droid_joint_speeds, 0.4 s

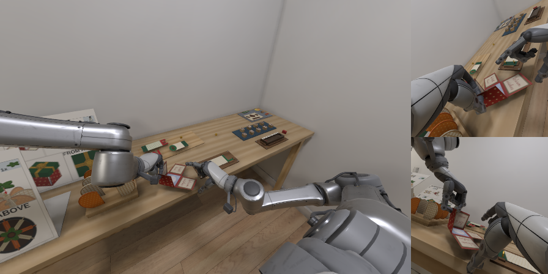R joints 4 70 -47 137 -51 -38 120, 477 -189 58, 59 48 -65, 72 4 69, 73, tips 9 -10 133, 16 112 134, 7 47 80, -11 44 71. L joints 109 40 -98 116 -126 47 -95, 526 -67 88, 11 -9 -99, -80 59 -14, 0, tips 19 -45 122, 19 -57 123, 7 -48 68, -11 -46 60. Torso joints 556. Base. Camera 131 -46 513, 72 -41 -56, -50 -87 0

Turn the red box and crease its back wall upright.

[0.19, -0.15, -0.24, 0.05, 0.13, -0.29, -0.23, 0.29, 0.000, 0.000, 0.000, 0.000, 0.000, 0.000, 0.000, 0.000, 0.000, 0.000, 0.000, 0.000, 0.00, 0.00, 0.00, 0.00, 0.00, 0.00, 0.00, 1.00, 0.000, 0.000, 0.000, 0.000, 0.000, 0.000, 0.000, 0.000, 0.000, 0.000, 0.000, 0.000, 0.000, 0.000, 0.000, 0.000]
